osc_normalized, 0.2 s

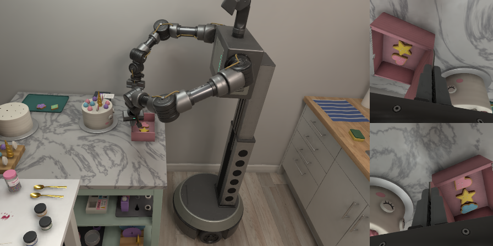R 590 -203 983, 2 12 -99, -98 18 0, 2. L 582 92 988, 9 -42 -90, 98 22 0, 2. Base. Camera 455 1387 1953, -11 -80 -59, -99 6 10

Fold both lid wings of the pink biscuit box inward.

[-0.079, 0.031, 0.001, -0.002, 0.001, -0.432, 1.00, -0.079, -0.038, 0.001, 0.005, -0.002, 0.438, 1.00, 0.000, 0.000, 0.000]
